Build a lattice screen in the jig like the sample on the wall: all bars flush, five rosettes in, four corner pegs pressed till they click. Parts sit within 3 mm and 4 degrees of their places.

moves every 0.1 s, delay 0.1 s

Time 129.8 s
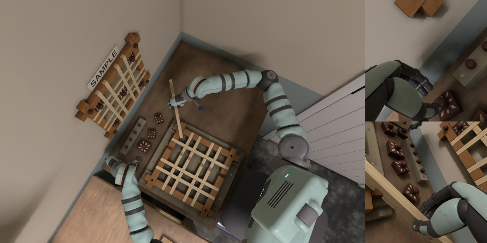C573 R498752340495600500402495483011t512527605i518550605m503551605e595715358 L430756280496600502585505448023t513478604i518443605m504443605e478718196

R518498454499480500500
R518499454499480499500
R518499454499480499500
R517498454499481499500
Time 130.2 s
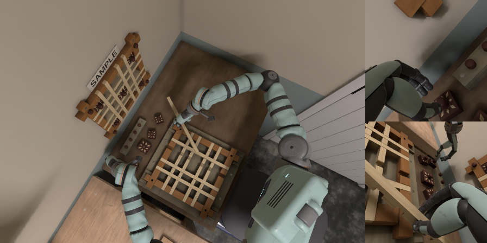C573 R505752321495600498411495455011t512527605i518550605m503551605e596716358 L430756280496600502585505448023t513478604i518443605m504443605e478718196

R517498454499481500500
R518499454499480500500
R518499455499480499500
R517501454500481499500
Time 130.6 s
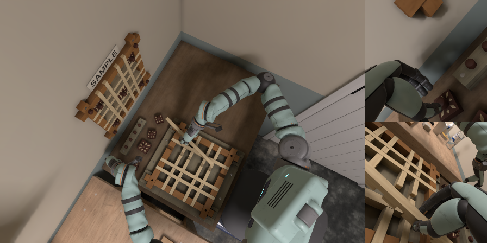C573 R511752303496600497425495434011t512527605i518550605m503551605e592718357 L430756280496600502585505448023t513478604i518443605m504443605e478718197

R517504456500482500500
R513506467499486500500
R508506479499491500500
R505503489499495500500
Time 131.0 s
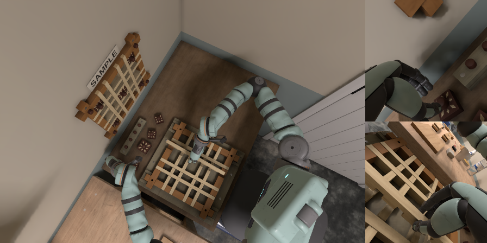C573 R518754284497600496446495416011t512527605i518550605m503551605e584722354 L430756280496600502585505448023t513478604i518443605m504443605e478718197

hold
hold
hold
hold
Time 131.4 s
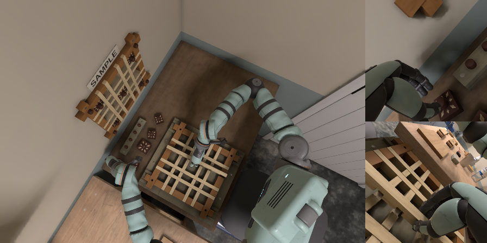C573 R519755281498600495451494413011t512527605i518550605m503551605e582723353 L430756280496600502585505448023t513478604i518443605m504443605e478718196

hold
R500499499t502505499i500497500
hold
R500499500
hold
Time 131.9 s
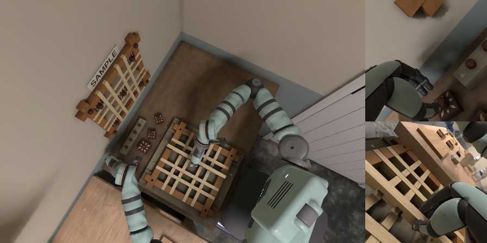C573 R519755281498600495451494413011t513528605i518551606m503551605e582723353 L430756280496600502585505448023t513478604i518443605m504443605e478718196

hold
R501502499499499498500 L501504498501499500500
R500506500497498497500 L500510498
R500507500 L500512498
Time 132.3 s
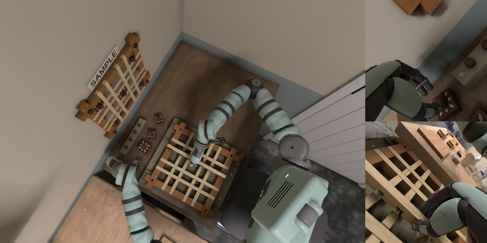C573 R519756281499600494452494413011t513528605i518551606m503551605e582724353 L430757280496600503586505448023t513478604i518443605m504443605e478719196

R501506500499500499500 L501511499
R501506499 L502506499
R501506499t499505499
R501503499
